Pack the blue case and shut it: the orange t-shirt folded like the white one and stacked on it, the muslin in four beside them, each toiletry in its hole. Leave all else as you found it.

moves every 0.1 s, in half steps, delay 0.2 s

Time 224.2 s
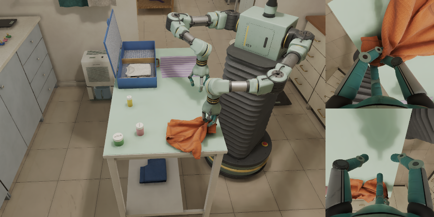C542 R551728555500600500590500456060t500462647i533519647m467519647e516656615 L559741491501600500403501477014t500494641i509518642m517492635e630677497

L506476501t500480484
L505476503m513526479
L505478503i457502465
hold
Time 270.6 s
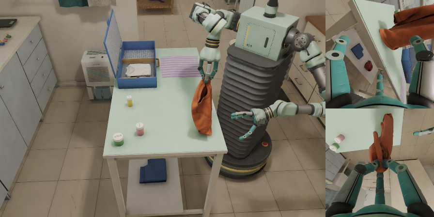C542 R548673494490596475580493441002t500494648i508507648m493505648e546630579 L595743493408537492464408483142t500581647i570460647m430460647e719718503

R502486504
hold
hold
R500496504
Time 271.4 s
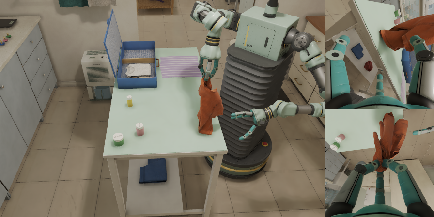C542 R548671494490596475580493441002t500494648i508507648m493505648e547628578 L595743492408537492464408483142t500581647i570460647m430460647e719718503

hold
R500486504
R500478504
R501476506
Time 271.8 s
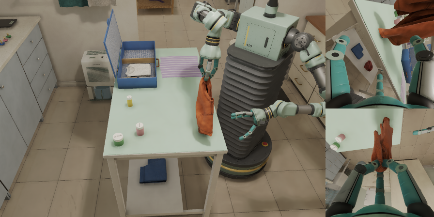C542 R548671494490596475580493441001t500494648i508507648m493505648e547628578 L595743493408537492464408483142t500581647i570460647m430460647e719718503

hold
hold
hold
hold
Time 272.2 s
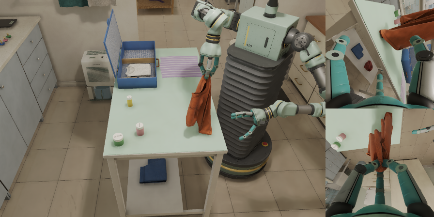C542 R548668494490596475580493441001t500494648i508507648m493505648e548627578 L595743493408537492464408483142t500581647i570460647m430460647e719718503

hold
hold
Rt500525483
R500492504
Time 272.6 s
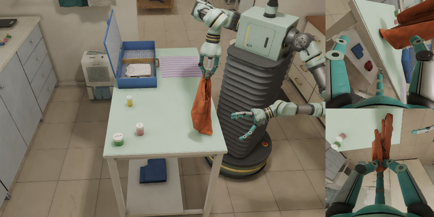C542 R548668494490596475580493441001t500494648i508507648m493505648e548627578 L595743492408537492464408483142t500581647i570460647m430460647e719718503

R500482504
R500476504
hold
hold
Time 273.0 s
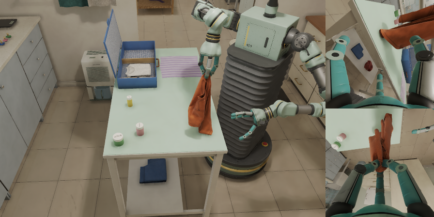C542 R548667494490596475580493441001t500494648i508507648m493505648e548626578 L595743492408537492464408483142t500581647i570460647m430460647e719718503

hold
hold
hold
R501494506
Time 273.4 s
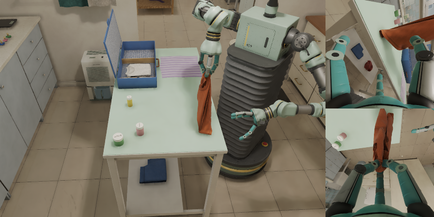C542 R548665494490596475580493441001t500494648i508507648m493505648e549625578 L595743492408537492464408483142t500581647i570460647m430460647e720718503

hold
R501494506
hold
hold
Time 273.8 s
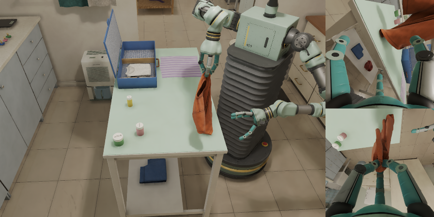C542 R548665494490596475580493441001t500494648i508507648m493505648e549625578 L595743492408537492464408483142t500581647i570460647m430460647e719718503

hold
hold
hold
R500484504
